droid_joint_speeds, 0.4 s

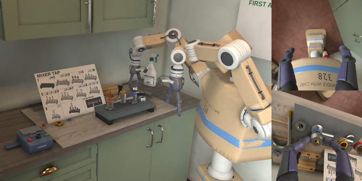R joints -23 132 -7 78 -61 44 57, 319 -615 185, 0 0 -100, 76 65 0, 35, tips 0 -26 146, 0 26 146. L joints 156 -15 -114 84 -46 66 -67, 284 -32 307, 0 0 -100, 0 -100 0, 126, tips 0 75 146, 0 -74 147. Torso joints 551. Base. Camera 783 1176 864, -24 -90 -35, -97 24 6

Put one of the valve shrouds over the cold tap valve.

[-0.02, -0.05, 0.02, 0.04, 0.03, -0.07, 0.03, 0.84, 0.000, 0.000, 0.000, 0.000, 0.000, 0.000, 0.00, 0.00, 0.00, 0.00, 0.00, 0.00, 0.00, 0.00, 0.000, 0.000, 0.000, 0.000, 0.000, 0.000, 0.000, 0.000, 0.000, 0.000]
